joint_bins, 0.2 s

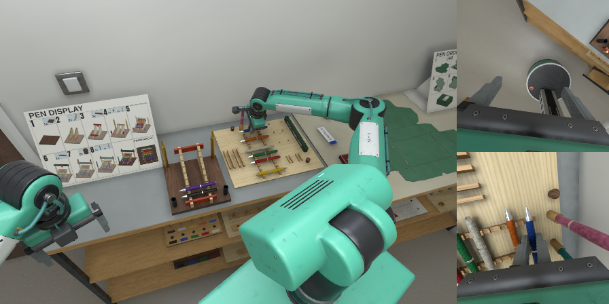R joints 92 62 -104 89 81 -69 -39, 658 -465 57, 21 -8 -97, 90 -36 22, 13. L joints 121 62 -91 122 -63 104 -116, 426 282 331, 0 0 -100, 0 -100 0, 110. Torso joints 595. Camera 45 201 915, 50 -44 -75, -63 -78 4

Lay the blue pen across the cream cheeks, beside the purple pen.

141 128 133 134 134 110 129 21 128 128 128 127 128 128 128 255 127
